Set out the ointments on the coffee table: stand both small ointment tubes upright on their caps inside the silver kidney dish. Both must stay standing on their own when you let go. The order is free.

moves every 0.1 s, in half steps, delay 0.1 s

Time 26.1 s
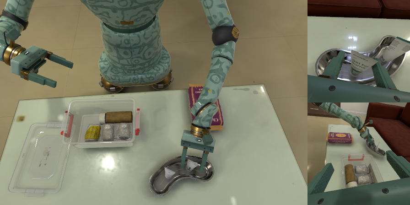C560 R423624349591535477491462408110e352630426 L526683289481562424403500524057e561627396

L512460547500500500508
L515448561
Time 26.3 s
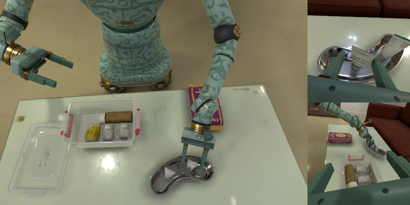C560 R423624349591535477491462408110e352630426 L527681291481562424403500524057e563627398

L516438568500500500534
L516428568
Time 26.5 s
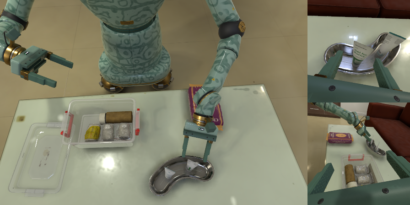C560 R423624349591534477491462408110e352630426 L528676298481562424403500524065e569627404

L515422561501500501516
L511428548e542474534
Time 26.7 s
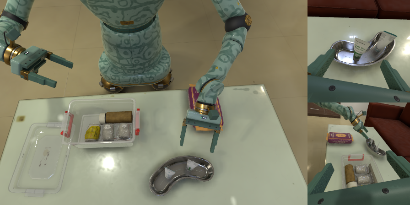C560 R423624349591534477491462408110e352630426 L530669305481562423403500524096e575624410

L508438537
L504454524
